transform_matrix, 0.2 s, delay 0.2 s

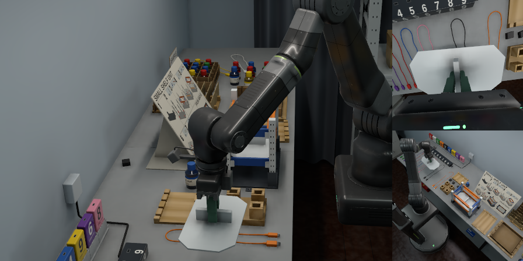R 470 339 194, 0 0 -100, -7 -100 0, 11. Base. Camera 283 1454 936, 17 -89 -42, -98 -17 -5
matrix: 0.998 -0.067 0.003 0.470 -0.067 -0.998 0.004 0.339 0.003 -0.004 -1.000 0.194; gripper: 0.011
base: 0.000 0.000 0.000

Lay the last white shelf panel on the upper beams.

matrix: 0.998 -0.058 0.003 0.462 -0.058 -0.998 0.003 0.222 0.002 -0.003 -1.000 0.224; gripper: 0.000
